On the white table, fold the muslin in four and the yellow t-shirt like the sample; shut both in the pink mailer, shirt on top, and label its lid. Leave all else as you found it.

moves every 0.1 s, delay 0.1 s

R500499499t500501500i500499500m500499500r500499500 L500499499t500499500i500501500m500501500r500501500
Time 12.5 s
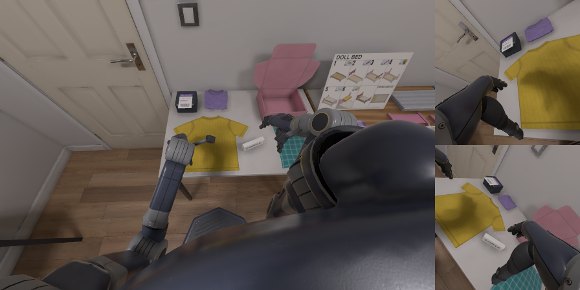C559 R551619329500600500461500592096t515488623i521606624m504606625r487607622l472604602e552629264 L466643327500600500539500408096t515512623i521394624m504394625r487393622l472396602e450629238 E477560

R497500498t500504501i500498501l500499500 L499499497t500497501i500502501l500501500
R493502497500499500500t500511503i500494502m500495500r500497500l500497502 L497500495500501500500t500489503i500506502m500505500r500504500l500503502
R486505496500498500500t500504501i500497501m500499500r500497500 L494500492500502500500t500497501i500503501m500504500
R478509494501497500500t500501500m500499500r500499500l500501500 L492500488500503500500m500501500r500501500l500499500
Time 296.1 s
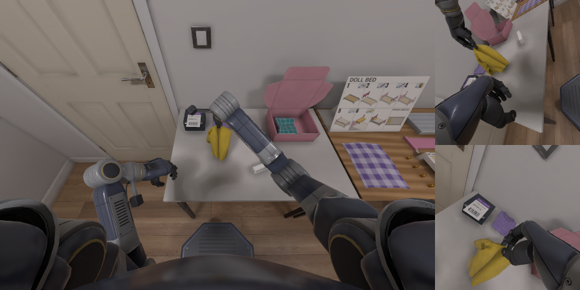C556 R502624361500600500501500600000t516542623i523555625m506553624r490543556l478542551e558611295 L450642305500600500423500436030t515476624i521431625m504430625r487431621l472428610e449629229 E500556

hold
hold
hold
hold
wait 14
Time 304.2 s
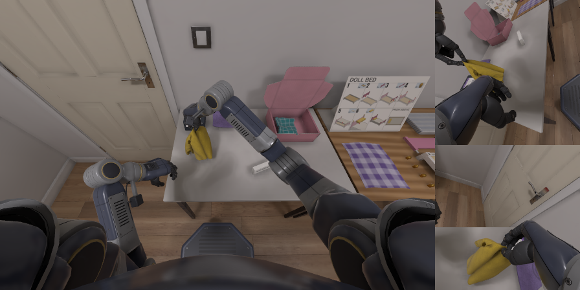C556 R475621354500600500419500559000t516542623i523555625m506553625r490543556l478542551e555604302 L450642305500600500423500436030t515476624i521431625m504430625r487431621l472428610e449629229 E500556

R483499492500485501500
R484499493500486501500
R485499493500486500500
R486500493500485500500
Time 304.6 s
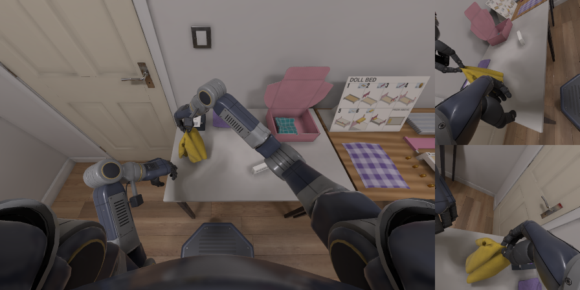C556 R468621351500600500408500540000t516542623i523555625m506553625r490543556l478542551e551601304 L450642305500600500423500436030t515476624i521431625m504430625r487431621l472428610e449629229 E500556

R488500494500485500500
R490499495500486501500
R494499496500486501500
R499500497500488501500
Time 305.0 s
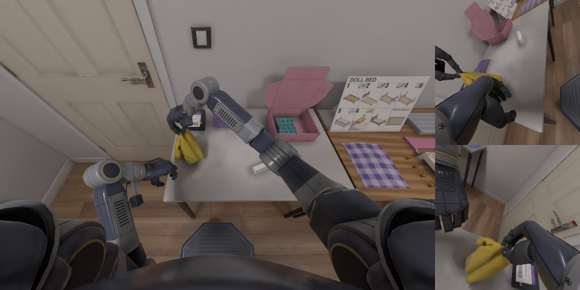C556 R462621349500600499402500518000t516542623i523555625m506553625r490543556l478542551e547598306 L450642305500600500423500436030t515476624i521431625m504430625r487431621l472428610e449629229 E500556

R506501498501490502500e505498502
R517504498501493504500
R527506499500496505500
R529506499499499505500
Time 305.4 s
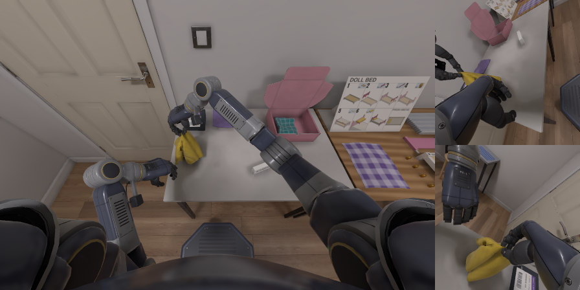C556 R464622349497600500400497503000t515542623i523555625m506553625r490543556l478542551e549598306 L450642305500600500423500436030t515476624i521431625m504430625r487431621l472428610e449629229 E500556

R527506498500500505500
R522507498500500504500
R518506499500500503500
R515505499500500502500
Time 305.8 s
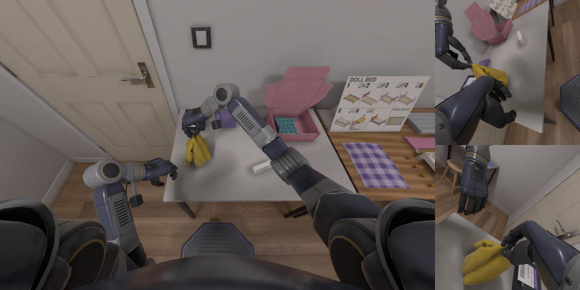C556 R475625348489599500401489502000t515542623i523555625m506553625r490543556l478542551e557605301 L450642305500600500423500436030t515476624i521431625m504430625r487431621l472428610e448629229 E500556

R512504499500500502500
R508503499
R505501499
hold
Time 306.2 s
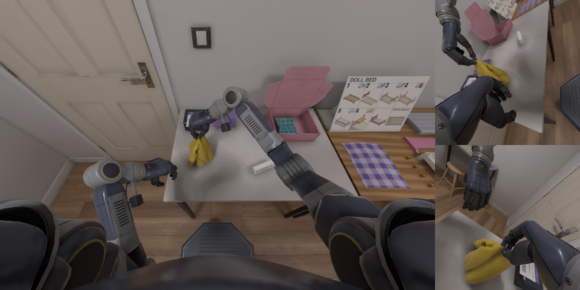C556 R480627348486599500401486502000t515542623i523555625m506553625r490543556l478542551e560608298 L450642305500600500423500436030t515476624i521431625m504430625r487431621l472428610e449629229 E500556

R501500499
hold
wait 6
R502500499500500501500
R503500499t500505499i499496499
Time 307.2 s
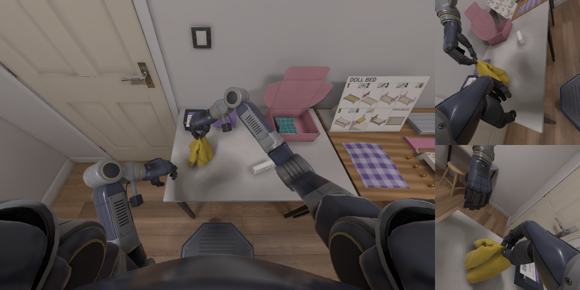C556 R481627348486599500401486502000t515542623i523555625m506553625r490543556l478542551e560608298 L450642305500600500423500436030t515476624i521431625m504430625r487431621l472428610e449629229 E500556

R506501498500500501500m500498499r500500501
R508501498500499502500r500499501l500500501
R510502499500499502500
R513504499500500502500m500497499r500499501l501499501
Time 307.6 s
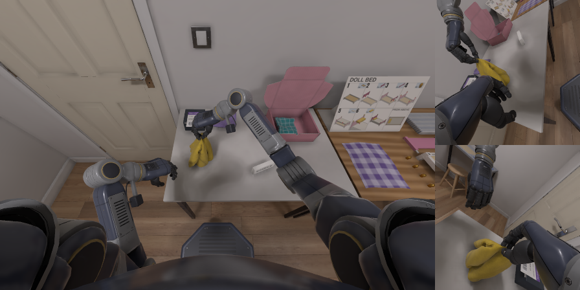C556 R483628348484599500401484501000t515542624i523555626m506554625r490543557l478542551e562610296 L450642305500600500423500436030t515476624i521431625m504430625r487431621l472428610e449629229 E500556

R515506499500500503500
R516506499500500503500i500496499r500500501l501499501
R517507499500500503500
R517507499500500503500
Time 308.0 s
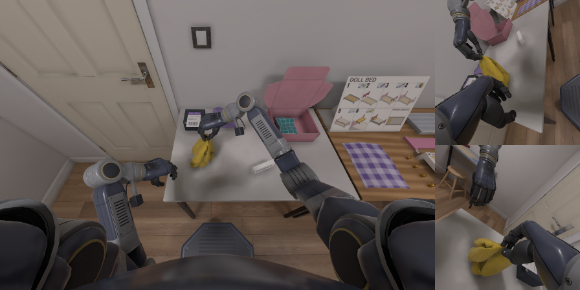C556 R490631348480598500402480501000t515542624i524555626m506553625r490542558l479541552e564613292 L450642305500600500423500436030t515476624i521431625m504430625r487431621l472428610e449629229 E500556

R516508498500500503500
R516509499500499503500
R515509499500499503500r500500501
R515509499500500503500
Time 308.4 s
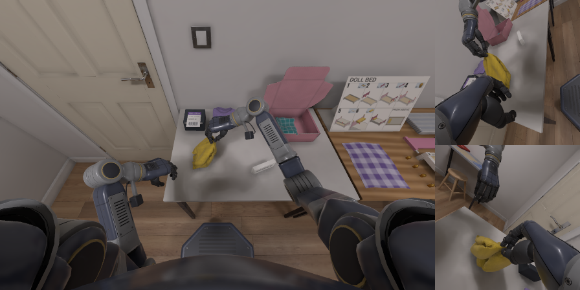C556 R496634348475597500403475500000t515541624i524554626m506553625r490542558l479541553e567616288 L450642305500600500423500436030t515476624i521431625m504430625r487431621l472428610e449629229 E500556

R515511499500500503500
R514511499500500502500
R514512499500500502500
R513512499500500502500e506503493
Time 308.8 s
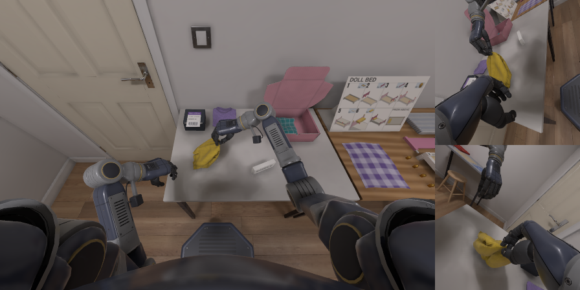C556 R503639348471596500404471500000t515541624i524554626m506553625r490542559l479541553e569618284 L450642305500600500423500436030t515476624i521431625m504430625r487431621l472428610e448629229 E500556

R513512499500500503500e506502493
R513513499500500503500
R513513499500500502500
R513512499500500502500
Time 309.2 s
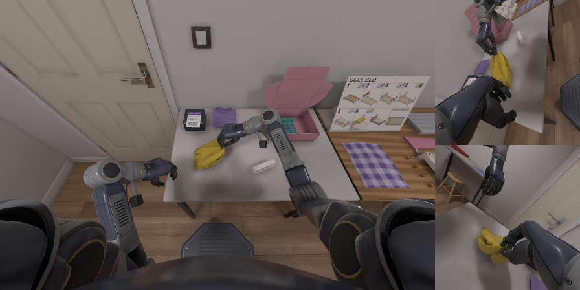C556 R508645348467594500406467501000t515541624i524554626m506553625r490542559l479541553e570620280 L450642305500600500423500436030t515476624i521431625m504430625r487431621l472428610e448629229 E500556

R512513499500500502500
R511514499
R511514499500500501500
R512513499
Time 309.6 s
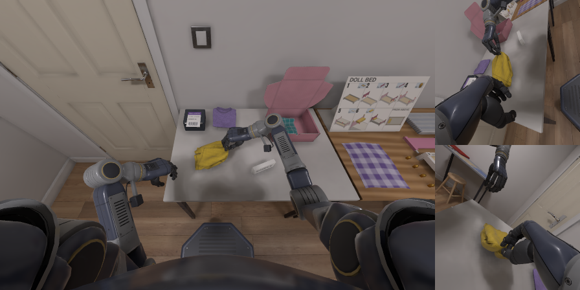C556 R513651348465594500406465501000t515541624i524554626m506553625r490542559l479541553e571621278 L450642305500600500423500436030t515476624i521431625m504430625r487431621l472428610e448629229 E500556

R511513499500500501500
R510514499
R511514499501500501500
R512513499
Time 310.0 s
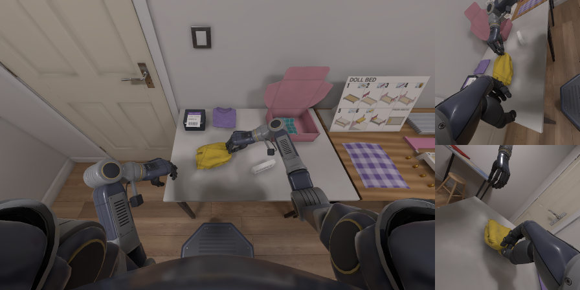C556 R518658348463593500407463501000t515541624i524554626m506553625r490542559l479541553e571621277 L450642305500600500423500436030t515476624i521431625m504430625r487431621l472428610e448629229 E500556

R512512499
R512512499500500500500
R513511499
R513509499
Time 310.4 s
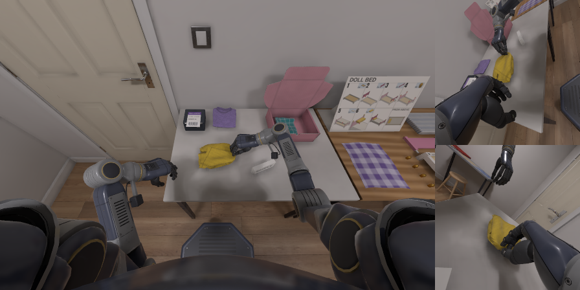C556 R523663348462593500407462500000t515541624i524554626m506553625r490542559l479541553e572621276 L450642305500600500423500436030t515476624i521431625m504430625r487431621l472428610e448629229 E500556

R513508499500500500500
R512507499
R509505499
R507504500
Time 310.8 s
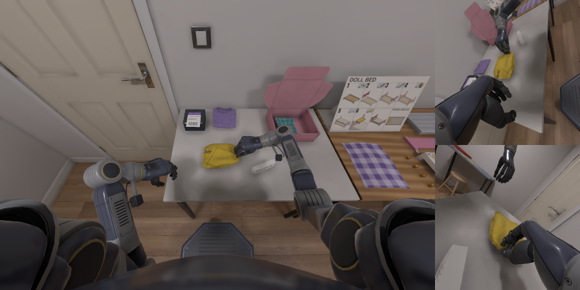C556 R529667348462593500407462500000t515541624i524554626m506553625r490542559l479541553e573621276 L450642305500600500423500436030t515476624i521431625m504430625r487431621l472428610e448629229 E500556

R505502500
R503501499
hold
hold
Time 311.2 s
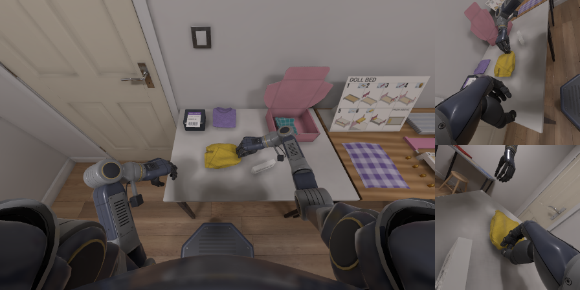C556 R531668348462593500407462500000t515541624i524554626m506553625r490542559l479541553e574620277 L450642305500600500423500436030t515476624i521431625m504430625r487431621l472428610e448629229 E500556

R500500499
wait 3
R500499499
R502498499t500504499r500499501l500500501
R504498499500500499500t500500499i499500499m500501499r500498503l500500503
R506497499500500498500t500493500i500505499m500506500r500499503l500499503
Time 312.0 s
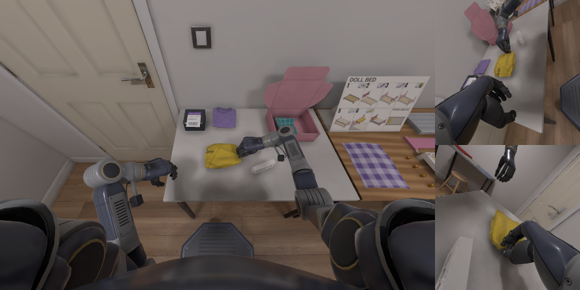C556 R531668348462593500407462500000t515541624i524554626m506553625r490542559l479540553e574620277 L450642305500600500423500436030t515476624i521431625m504430625r487431621l472428610e448629229 E500556

R507495499500501497500t500495500i500503499m500504500l501498504
R507492499500501496500t500489501i500510500m500510501r500500502
R505489498500501495500t500495500i500505500m500505500l500499502
R504486499500502495500t500492500i500508500m500508500r500500502l500500502
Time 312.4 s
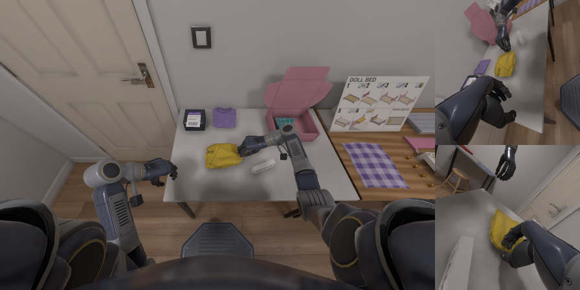C556 R534665348467595501405467501014t515533625i524561625m506561625r490541563l479538558e575620276 L450642305500600500423500436030t515476624i521431625m504430625r487431621l472428610e448629229 E500556

R503485499500502495500t500497500i500503500m500503500r500500502
R502485499499503496500t500494500i500505500m500505500
R502485499499503496500r500500502
R502485499500504496500t500496500i500503500m500503500
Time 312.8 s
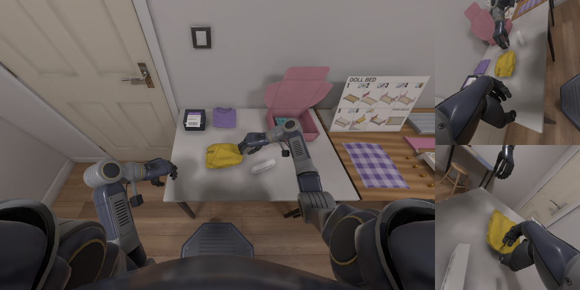C556 R536659348474597501404474506025t515527624i524567625m506567625r490541565l479539559e576621274 L450642305500600500423500436030t515476624i521431625m504430625r487431621l472428610e448629229 E500556

R502486498500504496500t500497500i500503500m500503500e504500496
R501486498499504497500e505500497
R501485498499505497500t500498500i500502500m500502500
R501485497500505497500
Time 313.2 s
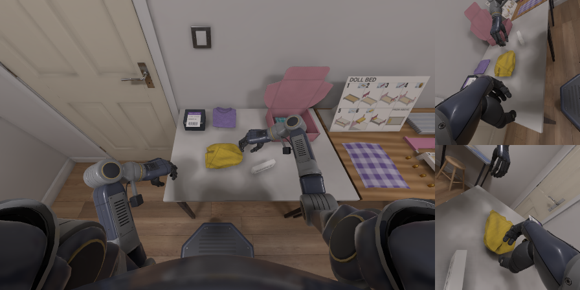C556 R537653348479598502403479512032t515523624i524570625m506571625r491541566l479539559e577621273 L450642305500600500423500436030t515476624i521431625m504430625r487431621l472428610e448629229 E500556

R501486497500504496500t500498500i500502500m500502500
R501486497499504496500
R501485498499504497500t500498500i500502500m500502500
R501485497500505497500
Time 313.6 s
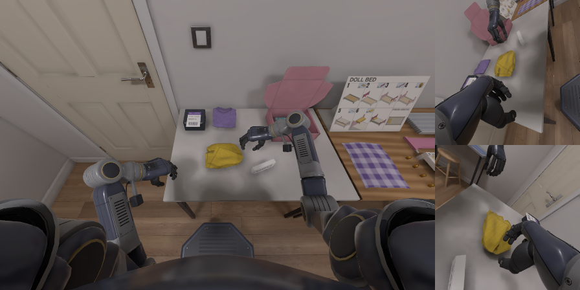C556 R538647347485599502403485519036t515522624i524572625m506573625r491541566l479539559e577621272 L450642305500600500423500436030t515476624i521431625m504430625r487431621l472428610e448630230 E500556

R501486497500505497500t500498500m500501500
R500488496499504497500
R500489497499503497500i500501500m500501500
R499492498500502498500
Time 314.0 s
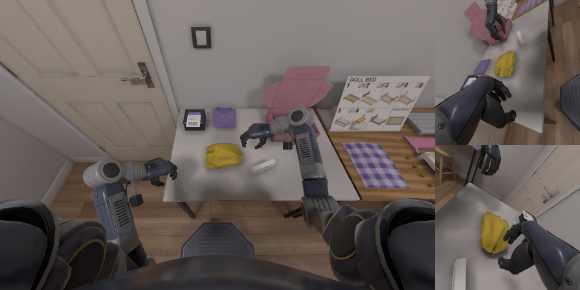C556 R538641346490599502404490525039t515520624i524573625m506574625r491541566l479539559e577622271 L450642305500600500423500436030t515476624i521431625m504430625r487431621l472428610e448630230 E500556

R499495498500501499500
R500497498
hold
hold
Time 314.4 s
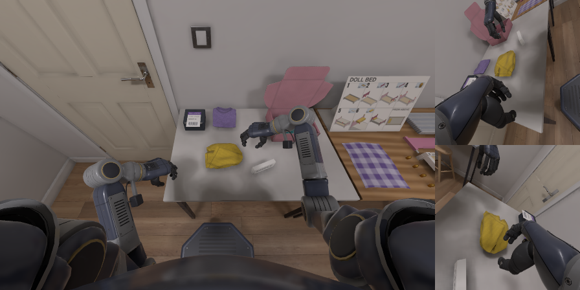C556 R538639345491600502404491527040t515520624i524574625m506574625r491541566l479539559e578621272 L450642305500600500423500436030t515476624i521431625m504430625r487431621l472428610e448630230 E500556

hold
R495500502 L503500502500502500500i500499500r500499500
R489500505500499499500 L506500506500504500500t500501500i500498500m500499500r500498500l500498500
R480501509500497498500 L511501511500508500500
R473501513500495498500t500499500 L516502516500511500500t500502500i500498500m500498500r500498500l500498500
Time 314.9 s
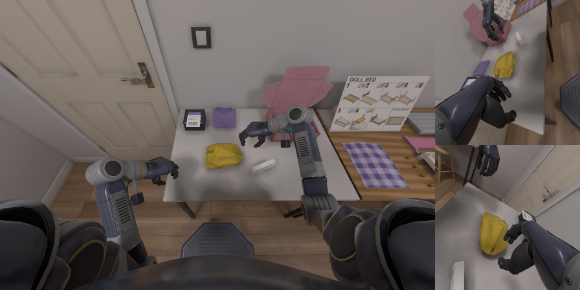C556 R536640347492600502404492526040t515520624i524574625m506574625r491541566l479539559e577621273 L451642306500600500421500439031t515476624i521430625m504430625r487430621l472428610e448630232 E500556

R469503514500495497500 L519503519500512500500
R468504514500495497500 L520504519501513500500t500503500i500498500m500498500r500498500l500498500
R468505512500495498500 L520505518501513500500
R469505511500495498500i500501500m500501500 L522505518501513500500t500503500i500498500m500498500r500498500l500498500
